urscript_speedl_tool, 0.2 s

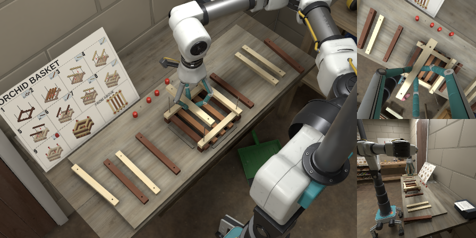R 26 1079 723, 0 100 0, 71 0 70, 26, tips 0 -19 199, 17 8 199, -18 8 199. Base. Camera 1264, -1 85 52, 100 1 0

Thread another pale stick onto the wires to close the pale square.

speedl(in_tool([0.003, -0.023, 0.012, 0.03, 0.03, 0.00]), a=5)
rq_move(239)
set_thumb([0.000, 0.000, 0.000])
set_index([0.000, 0.000, 0.000])
set_middle([0.000, 0.000, 0.000])
set_base([0.000, 0.000, 0.00])
